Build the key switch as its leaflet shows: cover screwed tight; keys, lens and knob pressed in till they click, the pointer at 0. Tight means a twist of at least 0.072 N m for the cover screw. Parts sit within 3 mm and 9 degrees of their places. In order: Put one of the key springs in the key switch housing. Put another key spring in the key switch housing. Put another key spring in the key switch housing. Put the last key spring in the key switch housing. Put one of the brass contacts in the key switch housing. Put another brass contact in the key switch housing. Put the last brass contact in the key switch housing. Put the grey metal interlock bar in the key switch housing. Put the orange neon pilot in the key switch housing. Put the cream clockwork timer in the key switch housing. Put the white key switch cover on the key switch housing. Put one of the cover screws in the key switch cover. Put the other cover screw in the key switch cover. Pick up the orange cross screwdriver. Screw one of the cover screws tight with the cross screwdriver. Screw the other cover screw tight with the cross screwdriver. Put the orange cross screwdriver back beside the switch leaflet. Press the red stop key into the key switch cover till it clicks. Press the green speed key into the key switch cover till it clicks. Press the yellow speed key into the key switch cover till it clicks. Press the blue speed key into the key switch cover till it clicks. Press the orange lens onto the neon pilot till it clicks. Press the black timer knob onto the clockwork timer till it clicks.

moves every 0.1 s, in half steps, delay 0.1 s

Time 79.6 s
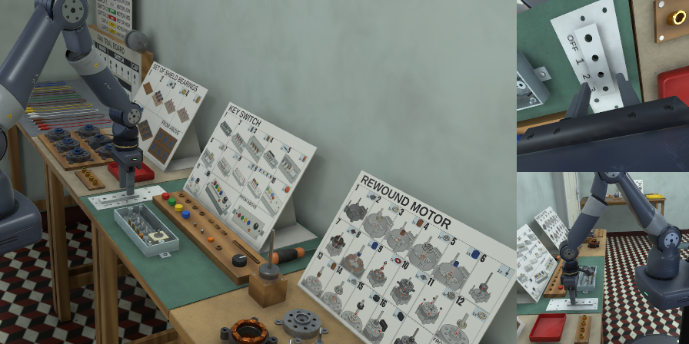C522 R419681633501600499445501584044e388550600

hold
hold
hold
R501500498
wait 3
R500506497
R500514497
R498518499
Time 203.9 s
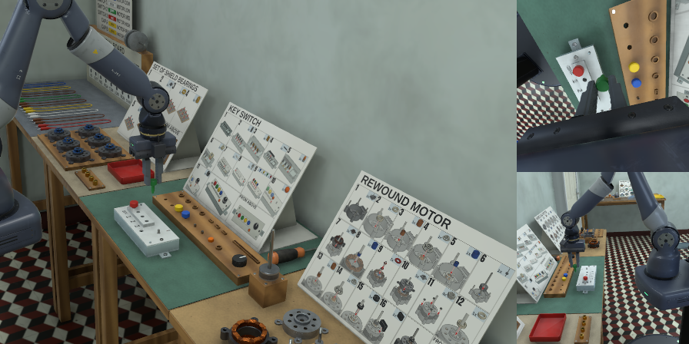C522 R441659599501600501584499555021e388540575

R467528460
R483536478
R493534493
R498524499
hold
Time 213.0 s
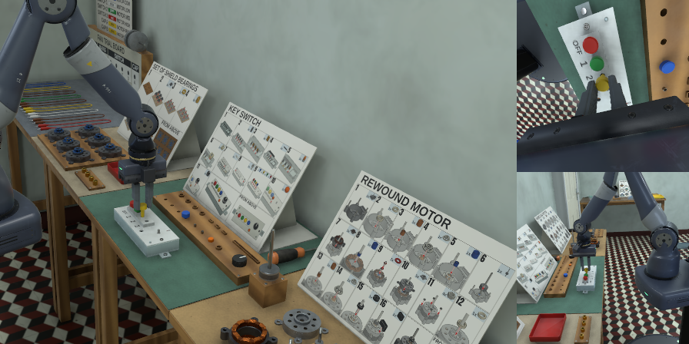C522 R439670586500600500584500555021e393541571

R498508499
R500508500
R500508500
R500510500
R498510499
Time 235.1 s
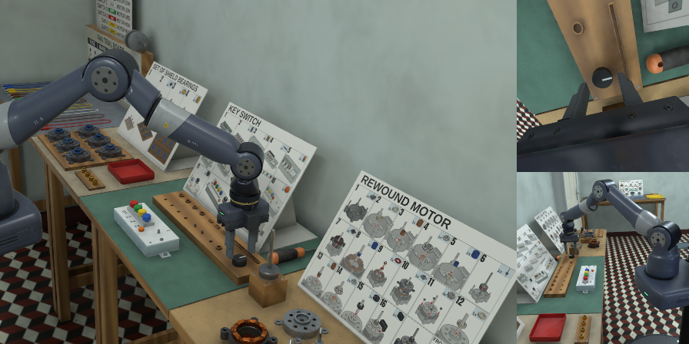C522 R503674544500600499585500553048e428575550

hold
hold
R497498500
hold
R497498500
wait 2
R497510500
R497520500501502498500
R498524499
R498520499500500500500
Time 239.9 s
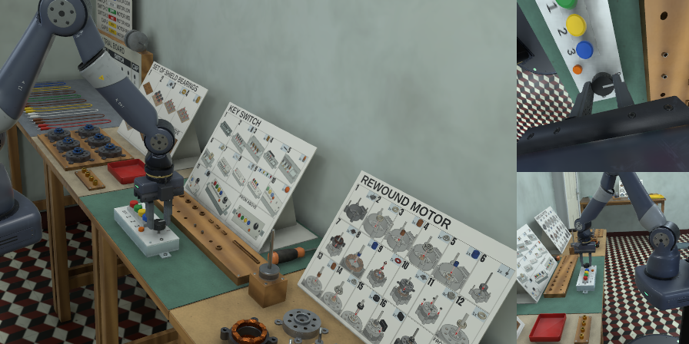C522 R451673570500600500583500556033e402546563

R498508499498498499500
R498508499
R500508500500500500500
R500508500
R498508499
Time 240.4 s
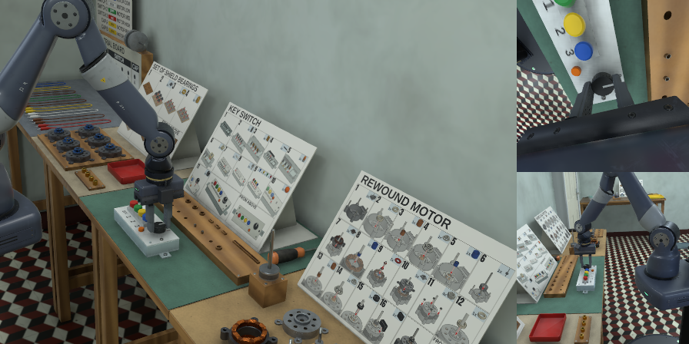C522 R452675570500600500582500557033e403547564

R498508499
R498508499
R500508500
R500512500
R500516500
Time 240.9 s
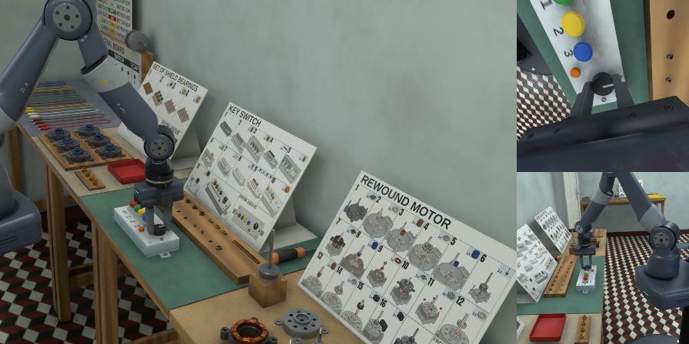C522 R451677569500600500582500557033e405548564

R500518500
hold
R500512500
R500506500
R500502500
R500496500
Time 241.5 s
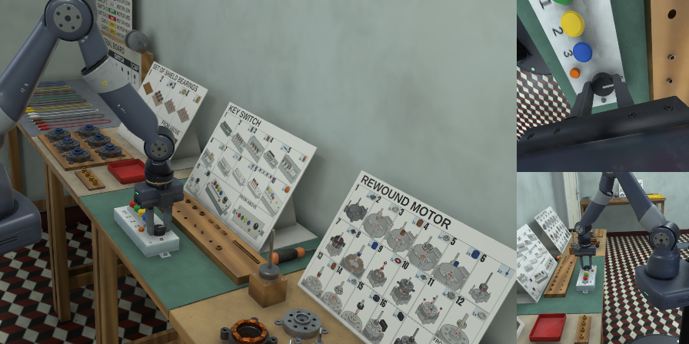C522 R451677569500600500582500557033e405548564

R500494500
hold
hold
R498498499
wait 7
R498500499500500500511
hold
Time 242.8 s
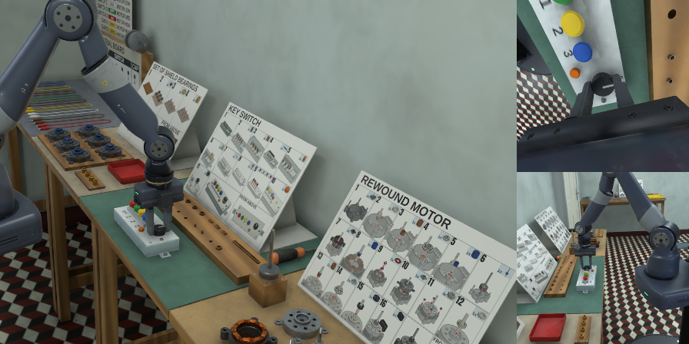C522 R451677569500600500582500557033e405548564

hold
hold
R500496500
R500484500
R500466500
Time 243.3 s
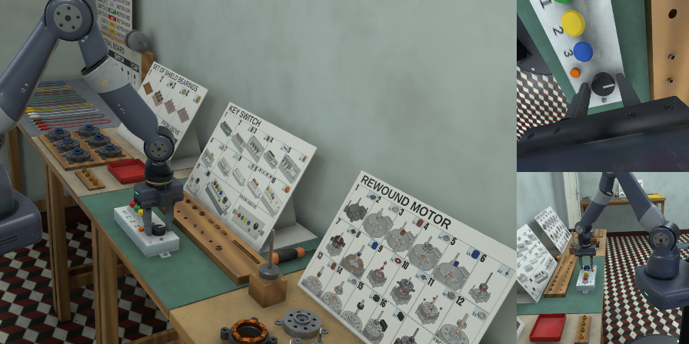C522 R451677569500600500582500557044e405548564

R497444500
R492424497
R481412489
R471410479
R465418477
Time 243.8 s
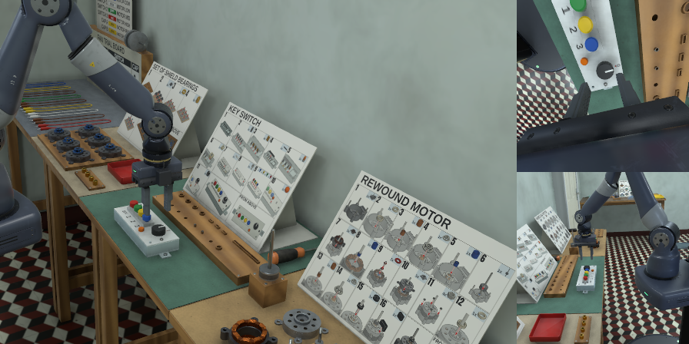C522 R450661568501600500582500557044e392540562

R466430478
R474452484
R484472488
R493488495
hold
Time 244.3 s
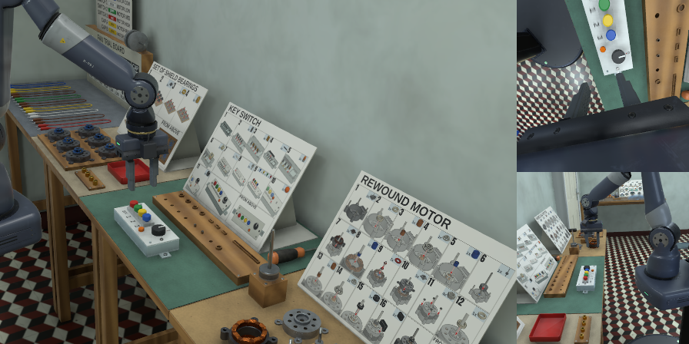C522 R442644563501600500582500557044e376533559

hold
hold
hold
hold
hold
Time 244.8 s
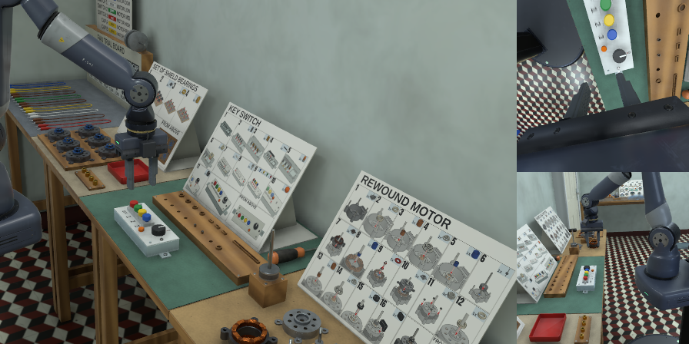C522 R442644563500600500582500557044e376533559

hold
hold
hold
hold
hold
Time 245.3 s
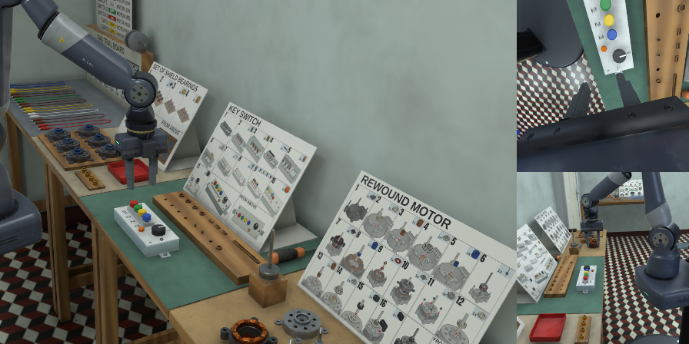C522 R442644563500600500582500557044e376533558

done
